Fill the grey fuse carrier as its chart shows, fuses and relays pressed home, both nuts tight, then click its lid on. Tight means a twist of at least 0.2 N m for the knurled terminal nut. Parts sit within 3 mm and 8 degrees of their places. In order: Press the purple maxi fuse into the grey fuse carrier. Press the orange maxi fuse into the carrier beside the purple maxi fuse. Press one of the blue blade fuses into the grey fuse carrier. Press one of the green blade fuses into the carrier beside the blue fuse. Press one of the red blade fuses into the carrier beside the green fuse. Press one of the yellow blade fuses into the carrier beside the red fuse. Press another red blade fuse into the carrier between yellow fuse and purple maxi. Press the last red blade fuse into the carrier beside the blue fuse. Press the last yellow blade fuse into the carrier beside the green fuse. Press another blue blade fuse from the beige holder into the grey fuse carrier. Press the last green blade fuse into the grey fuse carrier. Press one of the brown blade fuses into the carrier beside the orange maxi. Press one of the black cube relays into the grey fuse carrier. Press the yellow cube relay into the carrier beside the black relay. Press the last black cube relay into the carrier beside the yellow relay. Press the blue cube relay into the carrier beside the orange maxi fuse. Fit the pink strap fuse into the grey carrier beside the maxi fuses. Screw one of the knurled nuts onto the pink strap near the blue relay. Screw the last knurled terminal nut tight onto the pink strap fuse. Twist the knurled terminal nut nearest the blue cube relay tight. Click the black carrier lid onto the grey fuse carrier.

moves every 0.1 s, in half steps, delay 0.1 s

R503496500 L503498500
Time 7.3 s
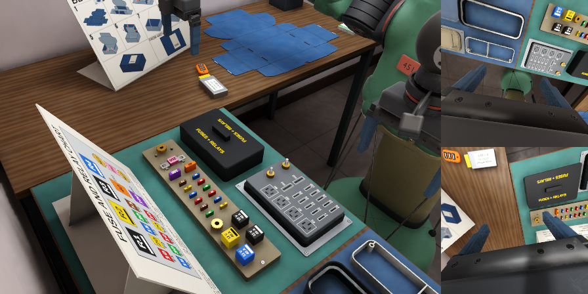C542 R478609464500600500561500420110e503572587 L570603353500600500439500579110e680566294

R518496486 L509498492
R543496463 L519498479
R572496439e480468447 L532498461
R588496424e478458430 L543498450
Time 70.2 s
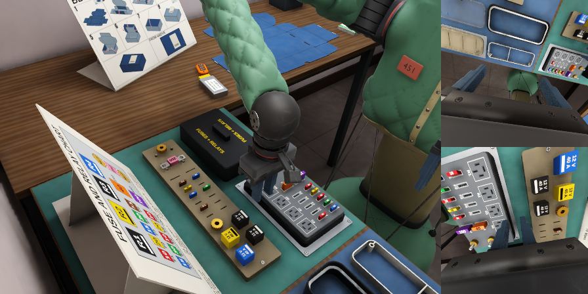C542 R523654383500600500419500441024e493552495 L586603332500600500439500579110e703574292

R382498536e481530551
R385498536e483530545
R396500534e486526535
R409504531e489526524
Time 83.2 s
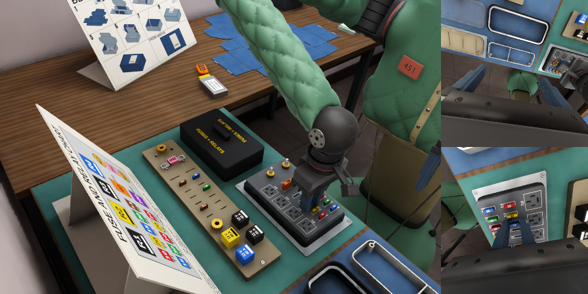C542 R552660380500600501419500441024e498550480 L586603332500600500439500579110e703574292

R500496503
hold
R500488503
R500474503
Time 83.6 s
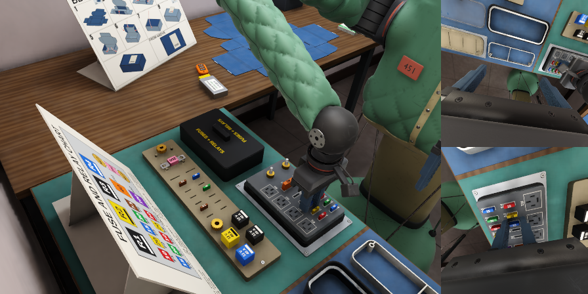C542 R552660380500600501419500441024e498550480 L586603332500600500439500579110e703574292

R484468508
R456472514
R425482523e479514547
R400492529e474520561
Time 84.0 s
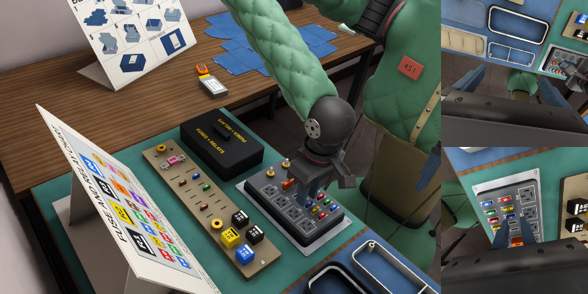C542 R548655381500600501419500441024e497549485 L587603332500600500439500579110e703574292

R390498532e473526562
R387498532e476530557
R390498532e479530554
R390498532e481528551
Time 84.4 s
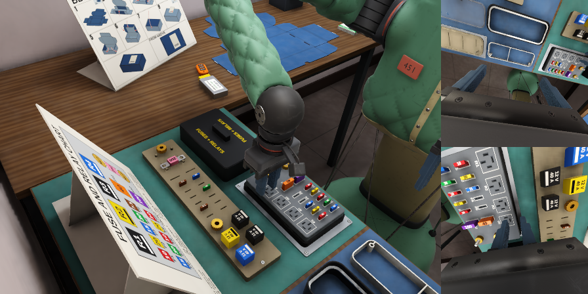C542 R525654387500600501419500441024e492552500 L586603332500600500439500579110e703573292

R397498530e484526543
R407500527e487524533
R425510523e489526522
R451524515e489528504
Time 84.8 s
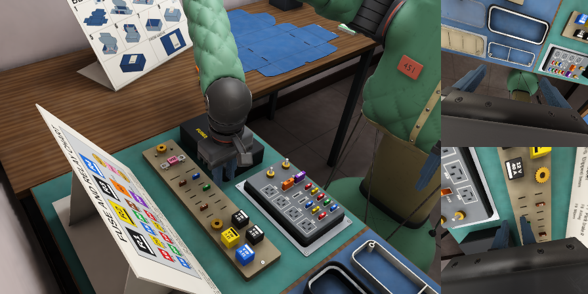C542 R503655393500600501419500441024e489557512 L586603332500600500439500579110e703574292

R473536509e489530494
R490538503e491526486
R499530502e493522482
R500518503e495516486
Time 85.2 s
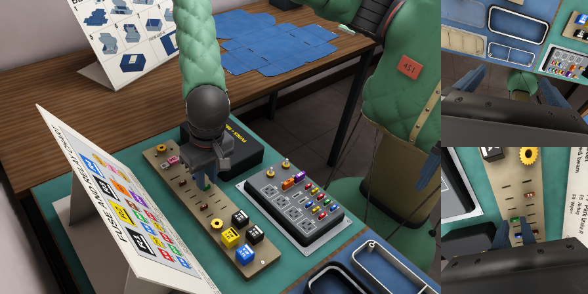C542 R495662395500600501419500441024e487561513 L586603332500600500439500579110e703574292

R502508504e497512488
hold
R502498501
hold
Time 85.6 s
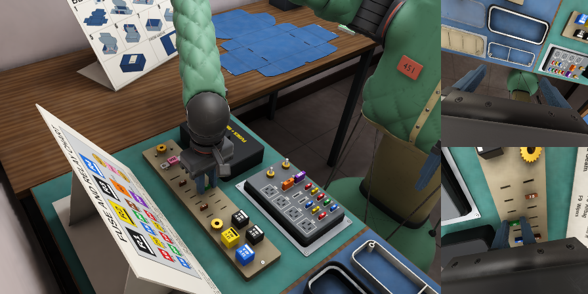C542 R496665395500600501419500441024e487562513 L586603332500600500439500579110e703574292

hold
R500496503498500499486
hold
R500498503
hold
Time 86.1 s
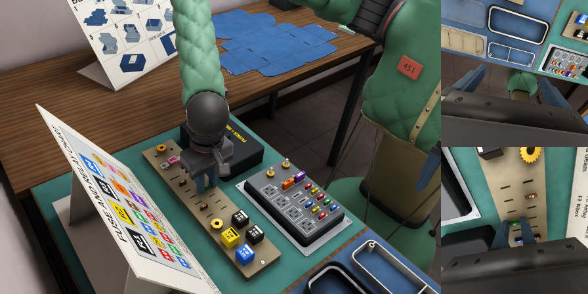C542 R495665395500600500419500441018e487562513 L586603332500600500439500579110e703574292

hold
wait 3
R500486503
R500462503
R516446499
